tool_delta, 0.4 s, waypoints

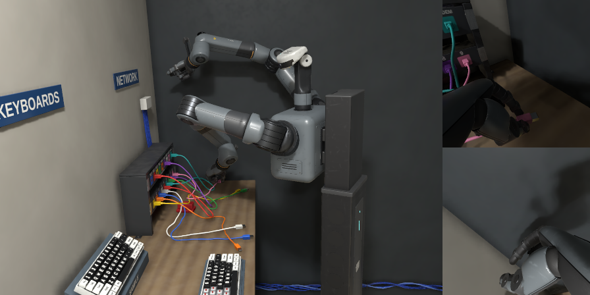R -237 116 1863, -89 42 16, 29 27 92, 9, tips 26 28 124, 25 64 125, 6 44 75, -13 40 67. L -39 614 1767, 23 87 43, 91 -4 -40, 0, tips 24 -38 124, 25 -63 125, 6 -43 75, -13 -40 67. Base. Camera 674, -1 25 97, 100 5 0

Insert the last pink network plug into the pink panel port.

R500500499500500500501t499500500m500500500r500500500 L533472399523502460500t502486495i499511496r500500500 B500500500
